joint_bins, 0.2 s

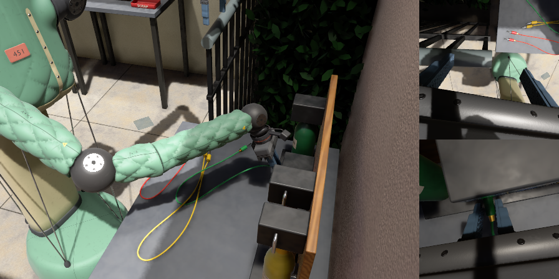R joints 65 1 -78 65 42 -73 53, 930 226 83, 42 8 -90, 19 -98 0, 21. L joints -12 116 18 123 113 -79 38, 580 452 463, 0 0 -100, 0 -100 0, 110. Torso joints 749. Base. Camera 1188 -659 993, -38 65 -66, 88 48 -3

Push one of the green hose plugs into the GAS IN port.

128 128 128 129 128 127 128 70 128 128 128 128 128 128 128 255 128 128 128 128
